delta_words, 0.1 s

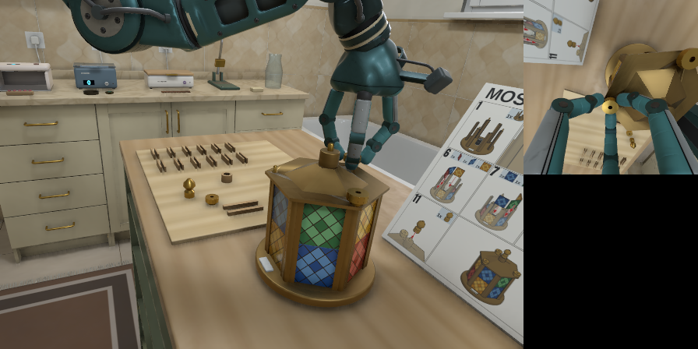R 144 163 478, 0 100 1, -97 0 -26, 24, tips 0 -21 152, 17 10 152, -18 10 152. Base. Camera 324, 3 39 92, 100 -7 0

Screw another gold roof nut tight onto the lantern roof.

R right 1 down 1 ccw 15 open 1t500499499i500500500m500500500 B500500500
